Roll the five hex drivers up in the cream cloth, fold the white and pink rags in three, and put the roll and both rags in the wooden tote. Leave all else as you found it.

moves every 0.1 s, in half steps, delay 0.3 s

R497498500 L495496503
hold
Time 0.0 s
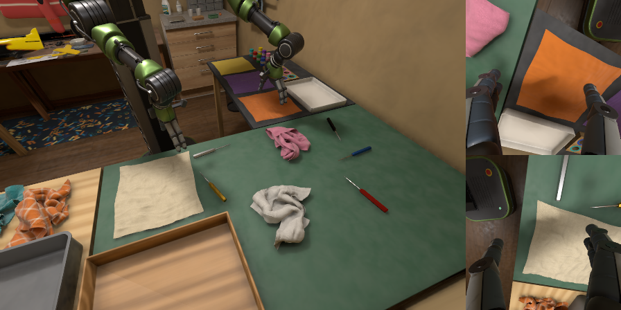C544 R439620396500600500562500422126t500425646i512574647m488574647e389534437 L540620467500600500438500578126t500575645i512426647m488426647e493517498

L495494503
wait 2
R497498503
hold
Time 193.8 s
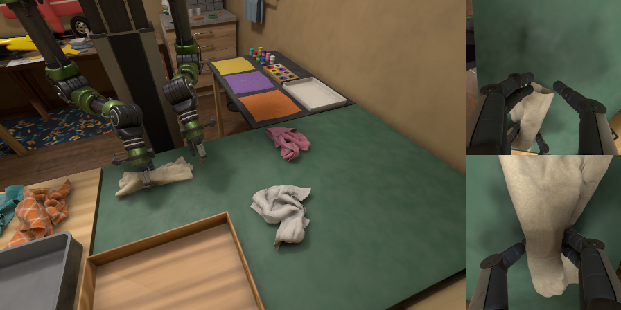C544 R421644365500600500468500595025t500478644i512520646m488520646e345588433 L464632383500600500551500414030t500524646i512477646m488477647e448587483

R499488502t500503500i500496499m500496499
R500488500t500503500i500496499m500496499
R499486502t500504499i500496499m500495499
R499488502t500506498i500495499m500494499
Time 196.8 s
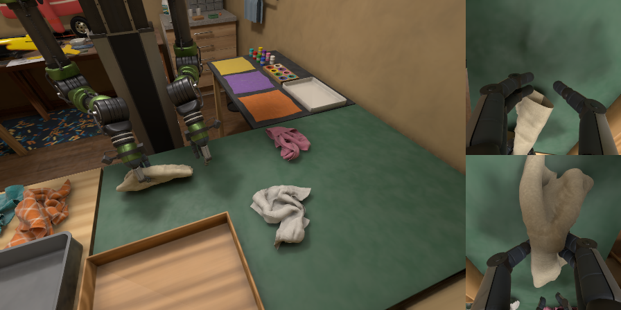C544 R422634360511599504468500595007t500487643i512511645m488512646e346588433 L469630377500600500552500415030t500524646i512477646m488477647e448588477

R509480475 L513494488
R509478475 L510494489
R509478475 L510494489500498500500
R509478475 L510494489
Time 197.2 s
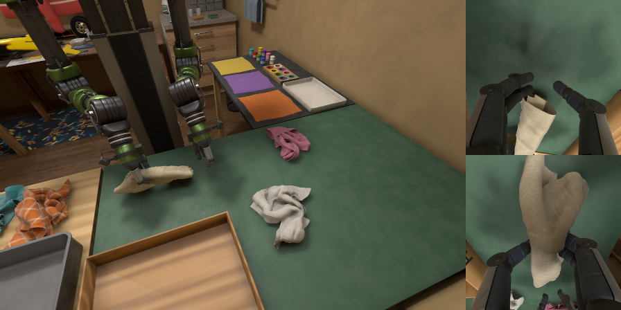C544 R424631356512599504468500595007t500487643i512511645m488512646e349588430 L471630375500600500553500415030t500524646i512477646m488477647e449588475

R509480475 L512494489
R507482479t500510496m500491497 L510496491
R506484483 L509496493
R501488490m500490496
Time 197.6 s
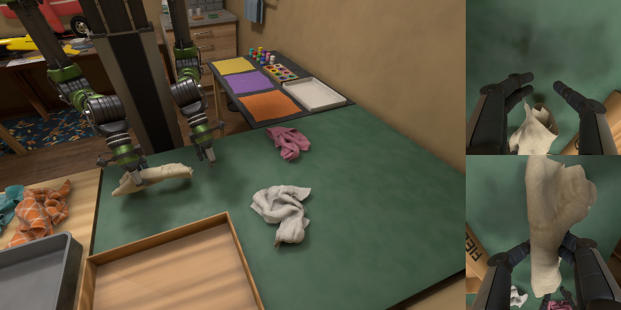C544 R425628352512599504468500595005t500488643i512510645m488511645e352588427 L473629373500600500554500416030t500524646i512477646m488477647e449588472

Ri500492497
Rt500510496
R500498500
hold
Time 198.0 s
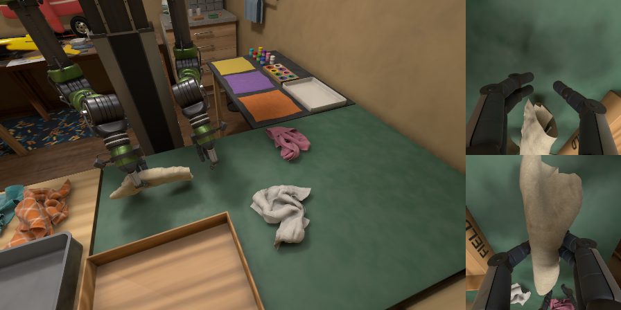C544 R426626349512599504468500595005t500488643i512510645m488511646e354587424 L474629372500600500554500416030t500524646i512477646m488477647e449588470

hold
hold
hold
hold
R498500506 L497498503
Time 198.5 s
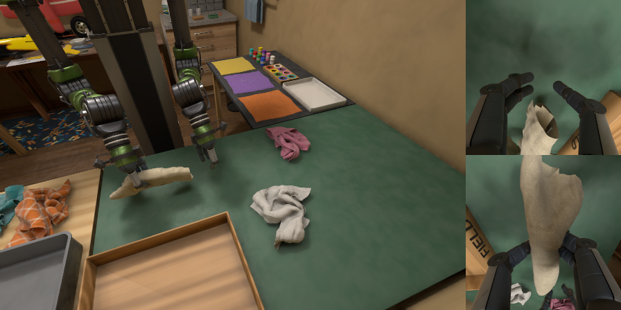C544 R426626348512599504468500595005t500488643i512510645m488511646e355587424 L474629372500600500554500416030t500524646i512477646m488477647e449588470

R496506511 L495500507
R494514517 L493500513
R493520521 L492500516
R490524524 L492500518
R489524526 L489502519
R491524526 L489502519500502500500
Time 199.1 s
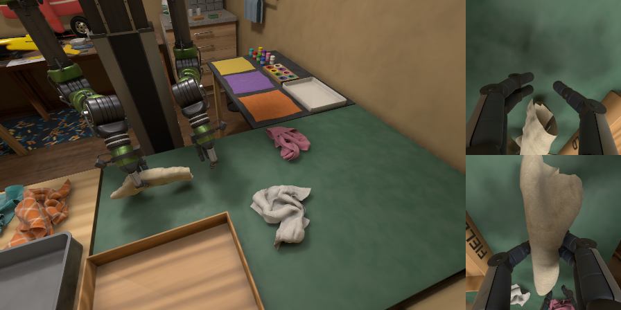C544 R426627350512599503468501595005t500488643i512510645m488511646e354587425 L474629373500600500554500416030t500524646i512477646m488477647e449588471

R490522528499500502500 L490502518
R489522532 L492502518
R489520532499500504500 L491502520
R490518535498500506500 L491502520
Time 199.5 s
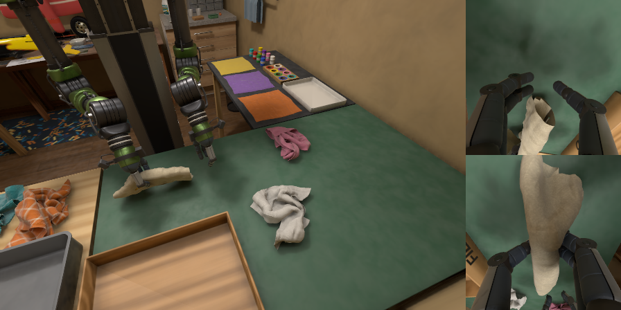C544 R424631354512599503468500595005t500488643i512510645m488511646e351588428 L472629375500600500553500415030t500524646i512477646m488477647e449588474

R490518535498500506500 L489500519
R490518535498500506500 L489502519500502500500
R488518534498500506500 L490502518
R489516532498500506500 L490502518
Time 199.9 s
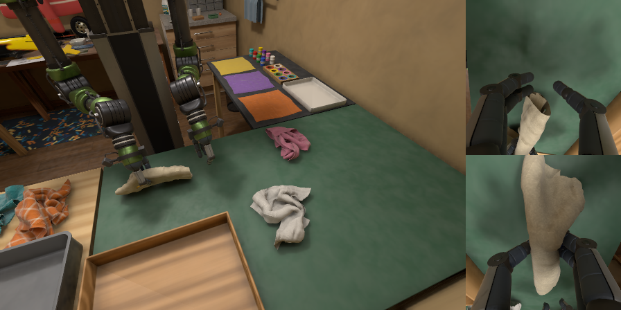C544 R423635359509600503468500595005t500488643i512510645m488511646e348588431 L471630378500600500553500415030t500524646i512477646m488477647e448588477

R489516530 L492500518
R489514530501500504500 L491502520
R490512528499500504500 L491502520500502500500
R490512528498500506500t500507497i500494498m500492497 L490502518
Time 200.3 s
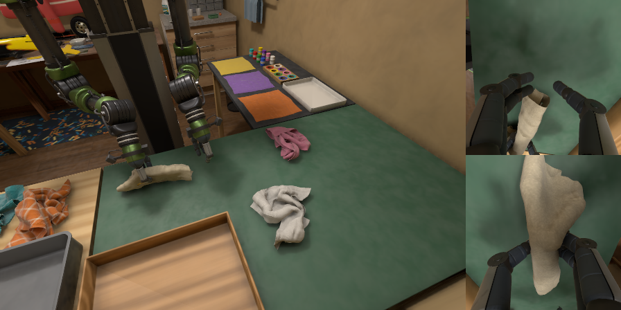C544 R421638364506600501468500595006t500488643i512510645m488511646e345588434 L469630381500600500552500415030t500524646i512477646m488477647e448588480

R490516528t500504499i500495499m500494498 L490502518
R489520530500500506500t500505499i500494498m500493497 L492502518
R489522532t500506499m500492497 L492502518
R488526530502500505500t500507498i500492496m500491496 L492500516
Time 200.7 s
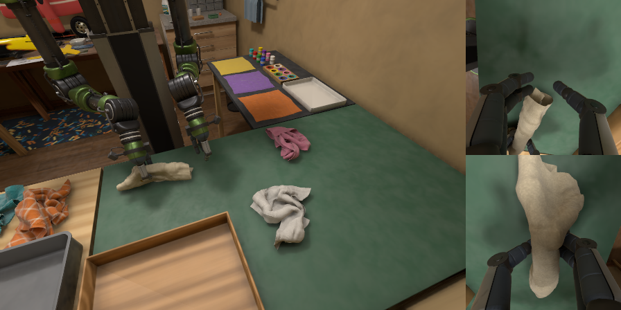C544 R420639368504600500468501595006t500489642i512511646m488512646e343588435 L468630384500600500552500414030t500524646i512477646m488477647e448587483

R490524524502500505500t500508498i500489496m500493497 L493500513
Rt500504499i500492497m500495498 L495500509
Rt500502500i500494498m500497498
hold
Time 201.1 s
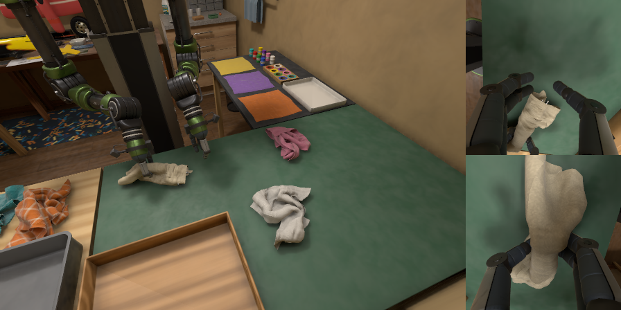C544 R419641372502600499468501595009t500487643i512515647m488512646e340588437 L466631387500600500552500414030t500524646i512477646m488477647e447587486

hold
Rm500496499
hold
R494512504t500501501i500495499m500498500
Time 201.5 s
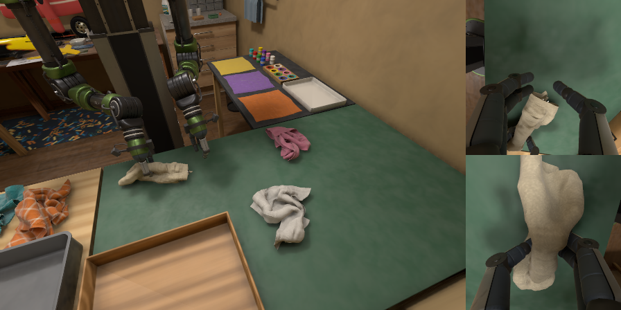C544 R419641373501600499468501595010t500486643i512515647m488512646e340588437 L466631387500600500552500414030t500524646i512477646m488477647e447586487

R495506502t500491503i500506500m500508501
R497500501t500476503i500521500m500524501
R498498499t500470502i500526500m500529500
Rt500470500i500525499m500526499
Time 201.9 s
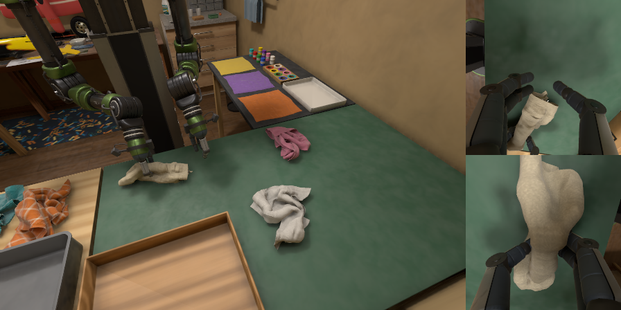C544 R418641373501600499468501595011t500486643i512516647m488513647e340588437 L466631387500600500552500414030t500524646i512477646m488477647e447587487

Rt500480499m500516498
Rt500493499m500507499
Rt500500501i500502500
Rt500503500
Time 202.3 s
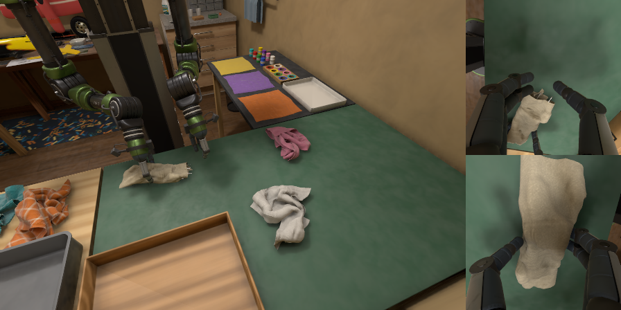C544 R418641373500600500468500595069t500455646i512541647m488541647e340588437 L466631387500600500552500414030t500524646i512477646m488477647e447587487

hold
Rt500501500
hold
hold
hold
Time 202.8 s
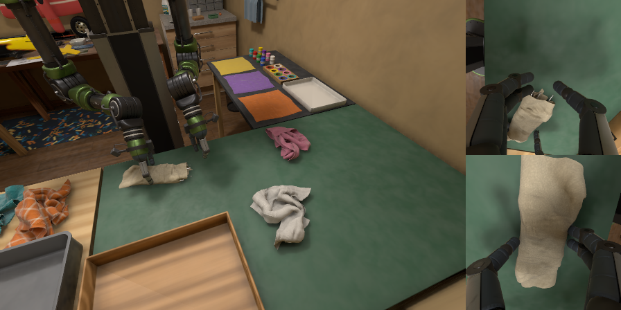C544 R418641373500600500468500595075t500453645i512545647m488545647e340588437 L466631387500600500552500414030t500524646i512477646m488477647e447587487

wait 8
R499492502t500495500i500505500m500505500
R499484502
R499474502
R499466502
R499460502
R497458501
R485460495500502500500
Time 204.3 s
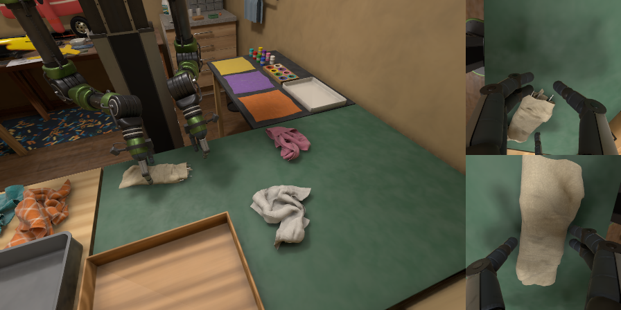C544 R418639373500600500468500595083t500449646i512549647m488550647e340588437 L466631387500600500552500414030t500524646i512477646m488477647e447587487

R470464488500506500500
R450470480500512500500
R433474474500516500500
R420478468500518500500
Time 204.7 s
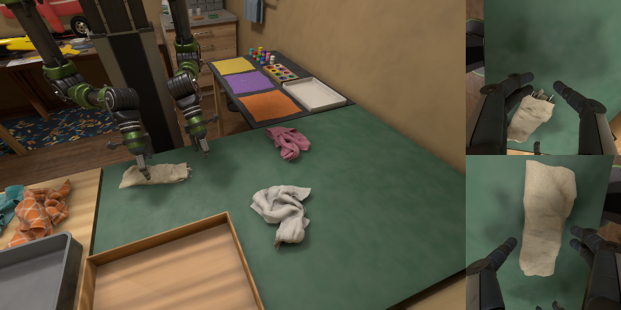C544 R418633373500600500468500595084t500449646i512550647m488550647e341588436 L466631387500600500552500414030t500524646i512477646m488477647e447587487

R416478467500518500500
R414478466499518502500
R416478467497518501500
R416478467499518502500
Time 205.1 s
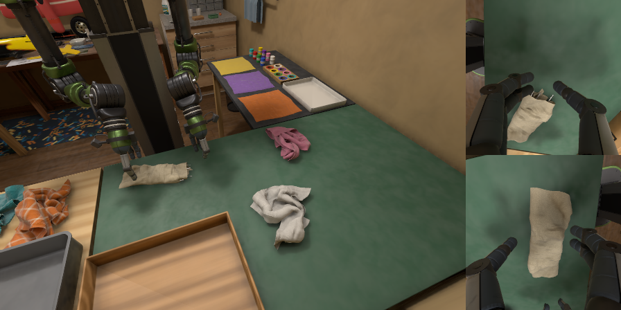C544 R408628369500600500475500597084t500449646i512550647m488550647e338588439 L466631387500600500552500414030t500524646i512477646m488477647e447587487

R418478467500518500500
R430480471500516500500
R444486478499512502500
R466492488
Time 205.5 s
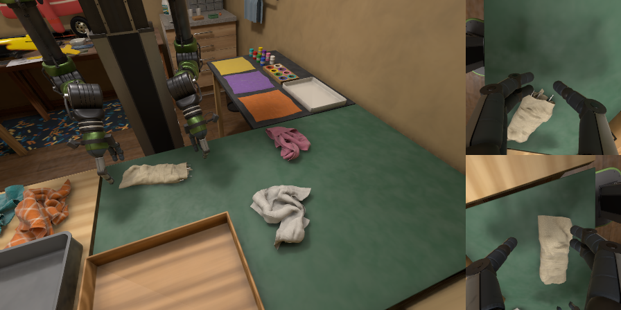C544 R395625363500600500486500599084t500449646i512550647m488550647e336587443 L466631387500600500552500414030t500524646i512477646m488477647e447587487

hold
hold
R497498501
hold
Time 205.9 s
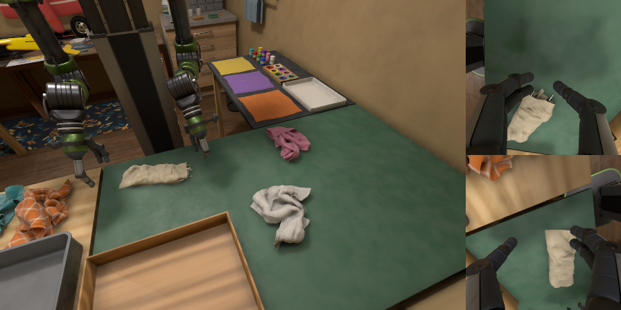C544 R385622358500600500493500600084t500449646i512550647m488550647e337587446 L466631387500600500552500414030t500524646i512477646m488477647e447587487

hold
R516502508t500495500i500505500m500505500
R535506514498498499500
R562510524
R581512528500496500500
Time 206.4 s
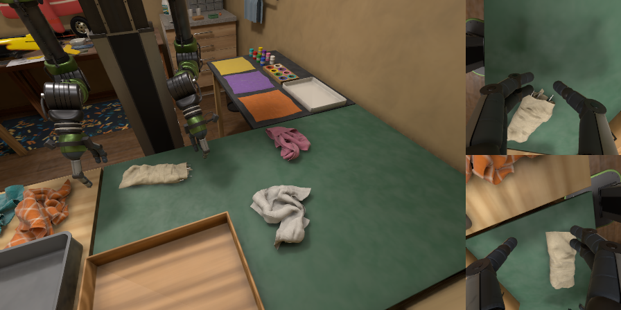C544 R384622358500600500493500600084t500448646i512550647m488550647e337587446 L466631387500600500552500414030t500524646i512477646m488477647e447587487

R593514532501494498500
R598516534501494498500
R599518537501494498500
R599516537500494500500
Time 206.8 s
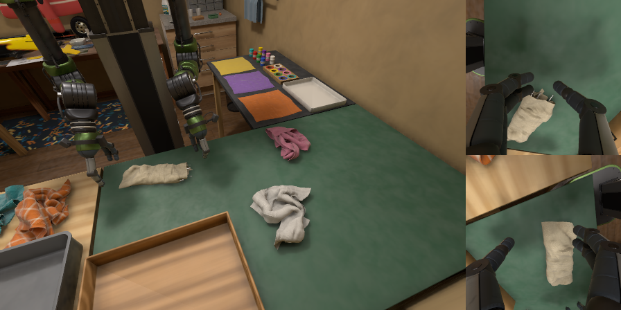C544 R394624361499600500492500600093t500444646i512554647m488555647e337587443 L466631387500600500552500414030t500524646i512477646m488477647e447587487

R596520536500494500500
R588524533
R581530530
R570534529
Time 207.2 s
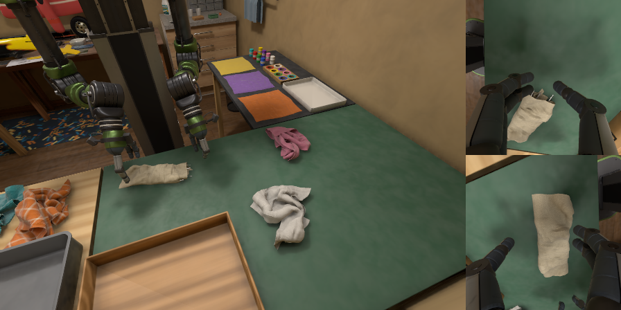C544 R410627367500600500488500599094t500444646i512555647m488555647e341588437 L466631387500600500552500414030t500524646i512477646m488477647e447587487

R557536524
R545536518
R526532511
R513526507
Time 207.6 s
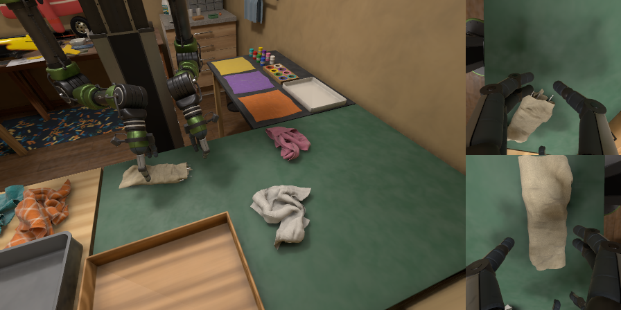C544 R424632372499600500487500599094t500444646i512555647m488555647e347588433 L466631387500600500552500414030t500524646i512477646m488477647e447587487

hold
hold
hold
R497500501
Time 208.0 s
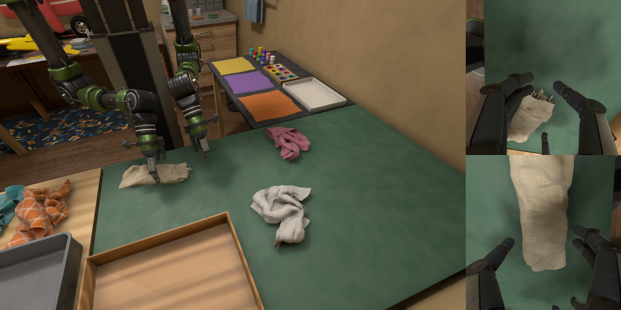C544 R428637374500600500487500599094t500444646i512555647m488555647e350588431 L466631387500600500552500414030t500524646i512477646m488477647e447587487

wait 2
R499506502
R500516500
R500524500
R500528500
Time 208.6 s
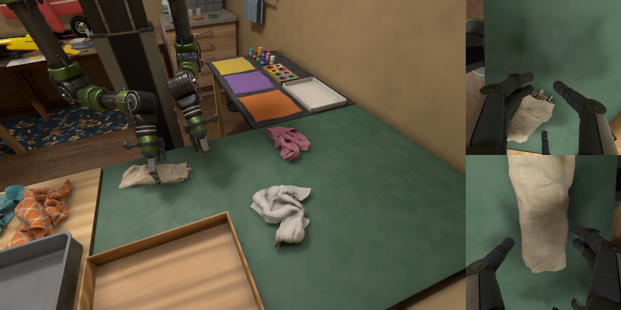C544 R428638374500600500487500599094t500444646i512555647m488555647e350588431 L466631387500600500552500414030t500524646i512477646m488477647e447587487

R500524500
R499518502
R499512502
R499508502
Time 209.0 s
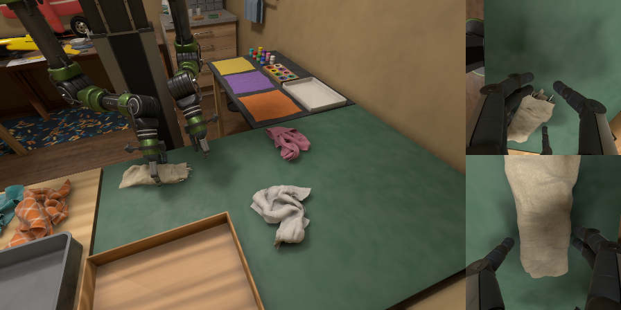C544 R428642373500600500487500599094t500444646i512555647m488555647e350588431 L466631387500600500552500414030t500524646i512477646m488477647e447587487

hold
hold
hold
Rt500504500i500496500m500496500
